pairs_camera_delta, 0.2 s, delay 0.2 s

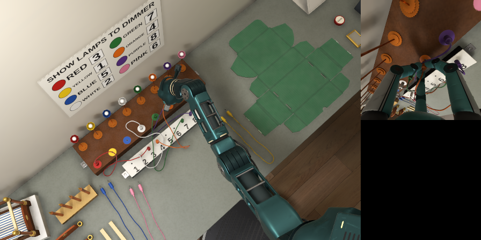R -49 -65 1431, -17 33 93, 72 68 -11, 4, tips 0 -5 151, 16 9 152, -6 3 151. Base. Camera 2211, 0 -30 -96

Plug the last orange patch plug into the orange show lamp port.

position x=+0 y=+2 z=+4 grip=+14 thumb thumb_x=+0 thumb_y=+20 thumb_z=-13 index index_x=-28 index_y=-16 index_z=-20 middle middle_x=+26 middle_y=-15 middle_z=-21
